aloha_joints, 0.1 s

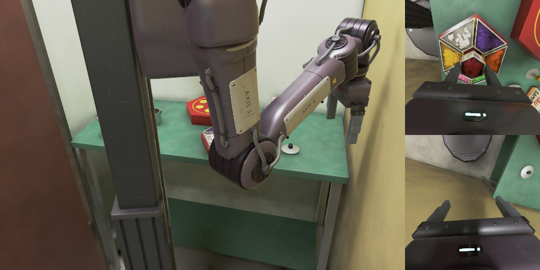R joints 5 -6 -37 108 -4 -115 41, 375 24 248, 0 0 -100, 0 100 0, 110. L joints 35 93 -105 120 -22 -26 79, 157 382 90, 0 0 -100, 35 94 0, 55. Torso joints 918. Base. Camera 37 -652 642, 2 87 -50, 100 -5 -5
[0.607, 1.623, -1.827, 2.099, -0.390, -0.452, 1.382, 0.50, 0.079, -0.096, -0.653, 1.887, -0.066, -2.009, 0.718, 1.00, 0.918, 0.000, 0.000, 0.000]

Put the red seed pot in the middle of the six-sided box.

[0.606, 1.618, -1.828, 2.094, -0.388, -0.452, 1.386, 0.46, 0.078, -0.096, -0.654, 1.888, -0.066, -2.009, 0.719, 1.00, 0.918, 0.000, 0.000, 0.000]
